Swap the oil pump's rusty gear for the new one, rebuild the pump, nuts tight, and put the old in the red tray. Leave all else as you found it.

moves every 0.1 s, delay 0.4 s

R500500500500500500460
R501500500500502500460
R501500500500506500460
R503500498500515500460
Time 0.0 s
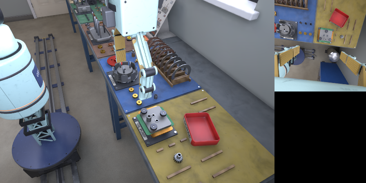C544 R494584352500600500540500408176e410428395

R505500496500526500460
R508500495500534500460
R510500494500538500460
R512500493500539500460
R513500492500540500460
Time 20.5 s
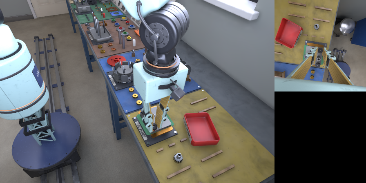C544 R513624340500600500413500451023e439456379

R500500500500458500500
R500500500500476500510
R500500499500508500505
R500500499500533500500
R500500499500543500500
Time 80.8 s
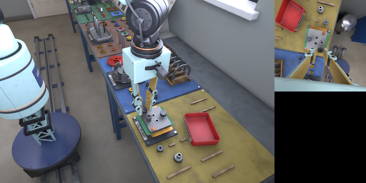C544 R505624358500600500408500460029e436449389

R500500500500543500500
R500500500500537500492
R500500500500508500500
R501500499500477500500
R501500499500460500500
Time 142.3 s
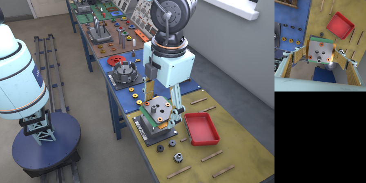C544 R519618349499600500554501416127e440454385

R524498482499481499500
R524498482499482499500
R524498482499482499500
R524499482500482498500
R524499483500481498500
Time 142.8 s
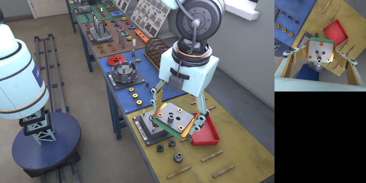C544 R531618340499600501579501438127e446463381

R524498482499481498500
R524498482499482499500
R524498482499482499500
R524499482500482499500
R524499482499482498500
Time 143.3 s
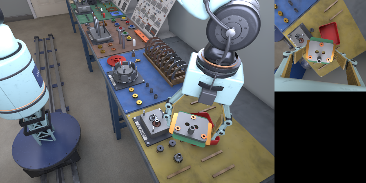C544 R543618331499600501595502468127e453474376

R524499482499482498500
R523501483499481498500
R523505483500481499500
R522512485500482499500
R518520488499485499500
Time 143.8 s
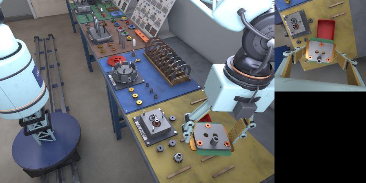C544 R556618322499600501600501502127e460487371

R513526491499488498500
R507531495499492498500
R503532497499496499500
R501528499
R500521500
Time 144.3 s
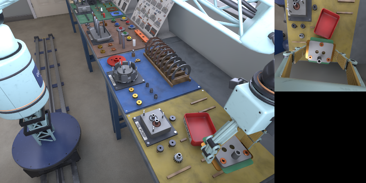C544 R567623314498600501594501534127e467506365

R500514501500500499500
R499508501
R500502500
R500500500
hold
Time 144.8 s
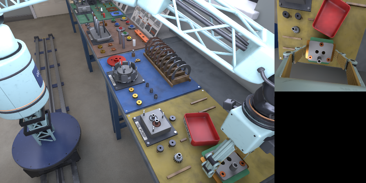C544 R569638312499600500591501541127e470516364

R499500500500500500517
hold
hold
hold
R500500500
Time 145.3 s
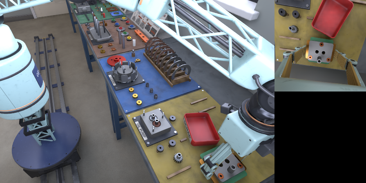C544 R569641312500600500591500541127e470517364

hold
hold
hold
hold
hold
R500493500
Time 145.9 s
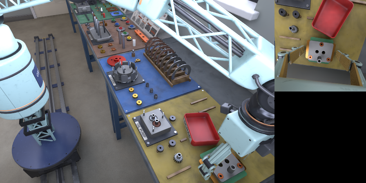C544 R569641312500600500591500541144e470517363

R500484500
R500470500
R500461501500500500460
R497456502500501501460
R492459505500501501460
R481471513501503501460
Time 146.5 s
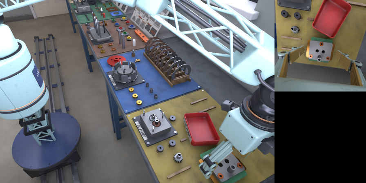C544 R569637312500600500591500541144e470515364

R469484522501504500460
R460493529500506500460
R454497533500507501460
R450498535501507502460
R447499536501507502460
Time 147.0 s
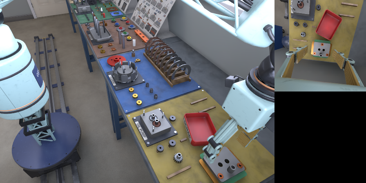C544 R564619316500600500592500538110e465500367

R445499538501508502467
R445499539501508502500
R450499535502507502500
R457500529502506503500
R471506520502504503500
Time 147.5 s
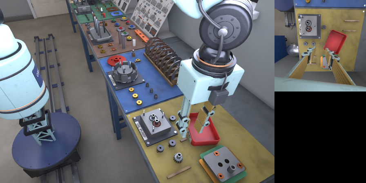C544 R539618333502600499596499527038e451470376

R484513512501502503500
R494521504
R498526501
R500524499
R501517500
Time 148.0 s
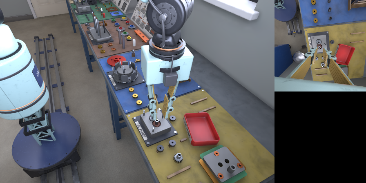C544 R518619348502600499599498517027e439453385

R500509500
R500503500500501500482
hold
hold
hold
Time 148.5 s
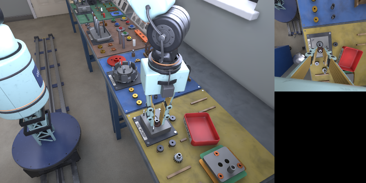C544 R517629349500600500599500516027e444459383

hold
hold
hold
R500500500500500500496
hold
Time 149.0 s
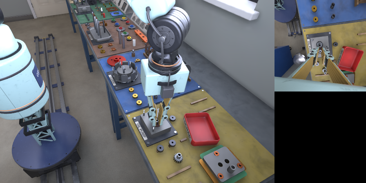C544 R517630348500600500599500516012e444459383

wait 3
R500493500
R500487500
R500479500
R500477500
R500476500
R500475500
R500475500
R500476500
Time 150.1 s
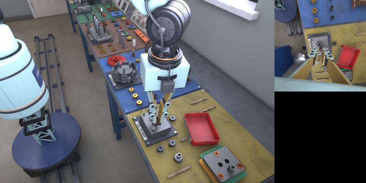C544 R517624348500600499599500515012e442456384

R502484497
R503492493
R508500483
R513501472
R518500460
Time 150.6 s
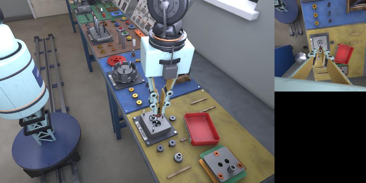C544 R517611348500600499599500516012e436450387

R520500453500500499500
R522500450
R522501450
R523501450
R522503451
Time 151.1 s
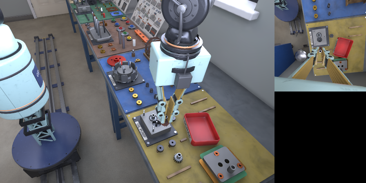C544 R523610335499600501599501516012e439455381

R520509456
R516518464
R510530477
R506538489
R502542496
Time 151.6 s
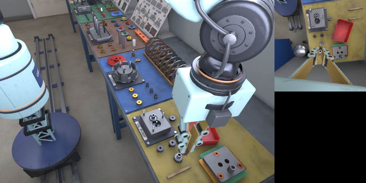C544 R534611310499600502599501516012e445471366

R500539499
R500530501
R500519501
R500508501
hold
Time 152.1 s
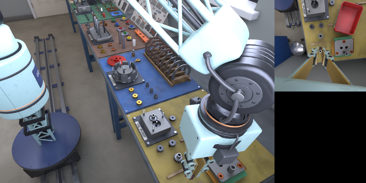C544 R538628301499600500599501516012e451486358

R500501501
R500500500500500500514
hold
hold
hold
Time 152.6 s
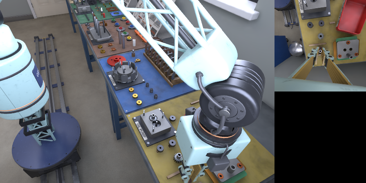C544 R538635301500600500599500516012e453489357

hold
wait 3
R500493500
R500486500
R500477500
R500476501
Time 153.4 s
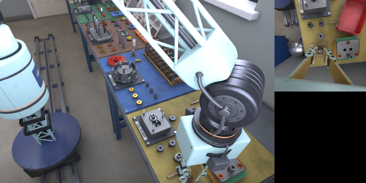C544 R538635301500600500599500516026e453489357

R499482503
R498492507
R495499517
R493500527
R492501533
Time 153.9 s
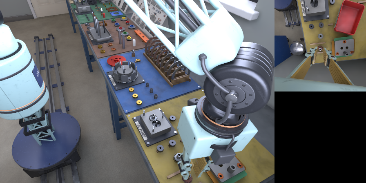C544 R538626302500600500599500516026e451485358

R491504532
R493507522
R496509512
R499508504
hold
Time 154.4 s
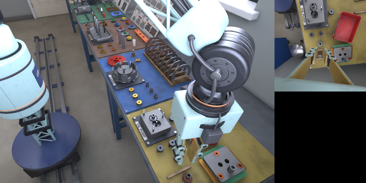C544 R535626313501600499599500516026e450478364

hold
hold
R500504500
R501507500
R501512500
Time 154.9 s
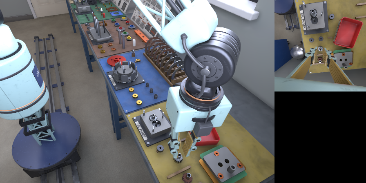C544 R533629318500600499599500516026e450476367

R500514500
R499513500
R500509500
R500503500500500500500
hold
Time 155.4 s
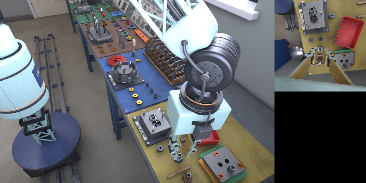C544 R533632318500600500599500516026e451478366

R500500500
R500500500500500500483
hold
hold
hold
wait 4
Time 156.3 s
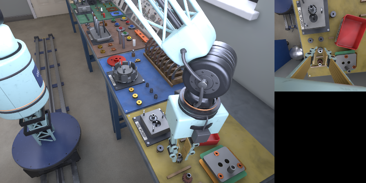C544 R533635318500600500599500516026e452480365

hold
R500500500500500500495
hold
R500500500500500500504
hold
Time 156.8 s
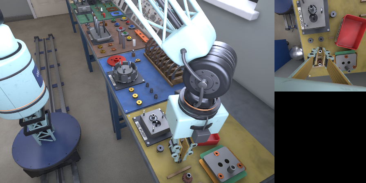C544 R533635318500600500599500516013e452480365

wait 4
R500493500
R500484500
R500469500
R500460500
R498458503
R496463508
R490475520501501501500
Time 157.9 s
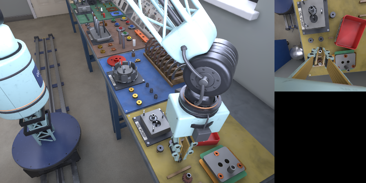C544 R533633318500600500599500516012e451478366

R483487533500502501500
R476496546500503501500
R472498553500503501500
R473499549501503501500
R477501541
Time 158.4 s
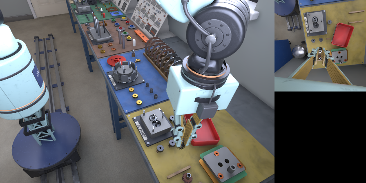C544 R531614321500600500599500515012e445466371

R486506526502501502500
R493511514
R498516504
R500517501
R500512499
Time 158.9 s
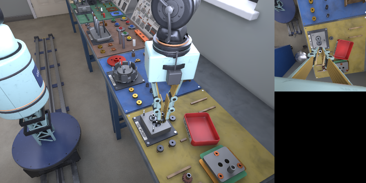C544 R519613345501600498599499510012e437451385

R500507500
hold
hold
hold
hold
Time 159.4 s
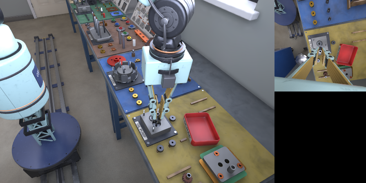C544 R517620348499600500599501510012e440454385

hold
R500502500
R501504500
R501506500
R500505500
R500505500
R500505500
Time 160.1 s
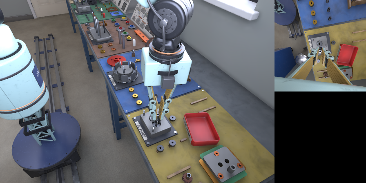C544 R517621349500600500599500510012e440454385

R500506500
R500506500
R500505500
R500505500
R500505500
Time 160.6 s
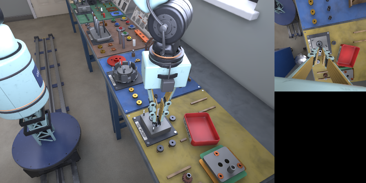C544 R517624349500600500599500510012e442456384

R500506500
R500505500
R500505500
R500505500
R500505500
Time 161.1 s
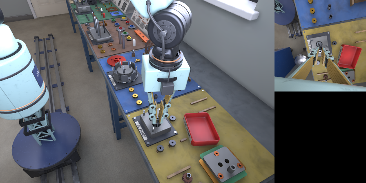C544 R517627349499600500599501510012e443458384

hold
hold
hold
R500500500500500500513
hold
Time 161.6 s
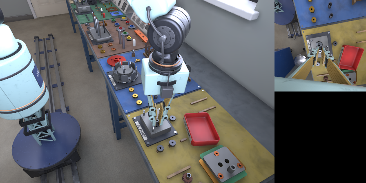C544 R517630349499600500599501510012e444459383

hold
hold
hold
hold
R500497500
R500490500
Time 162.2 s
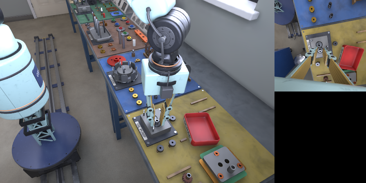C544 R517630349500600500599500510026e444459383

R500479500
R500467500
R501467499500500500540
R504475497501500500540
R513488491501498500540
R525496482500496501540
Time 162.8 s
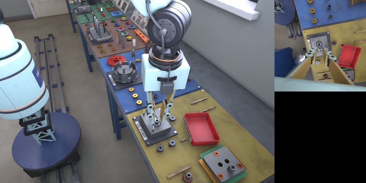C544 R517624349500600500599500510026e442457384

R538501473500493501540
R549502466500492500540
R554502462500490499540
R556501461500490499540
R554505461499490498540
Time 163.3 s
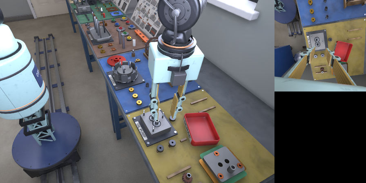C544 R524615344500600500599500514057e440455384

R552510463499491498537
R548516466499492497500
R543525470499493497500
R536530475498494497500
R525527484498496497500
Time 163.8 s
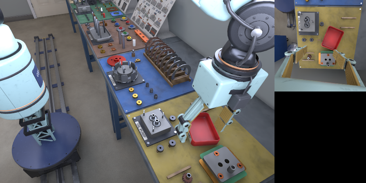C544 R551615325498600501595502531129e455478373

R514518491
R505507496
hold
hold
hold
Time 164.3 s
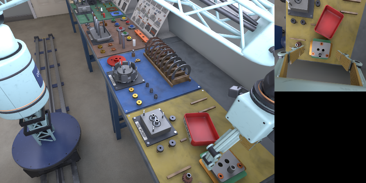C544 R568627313498600501591501540144e468510365

R500504500
R499510500500499500500
R499518500
R500523500
R500524500
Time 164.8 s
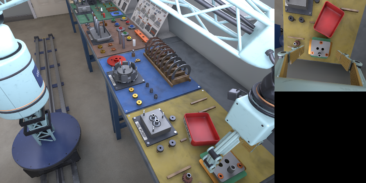C544 R569628312500600500592500540144e468510364

R500521500
R500515500
R501510500
hold
hold
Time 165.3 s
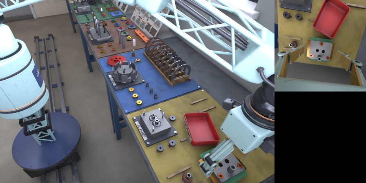C544 R569638312500600500591500541144e470515364

hold
R500500500500500500476
hold
hold
hold
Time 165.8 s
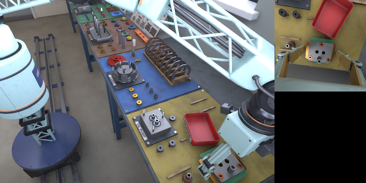C544 R569641312500600500591500541144e470517363

hold
hold
hold
hold
R500497500500500500490
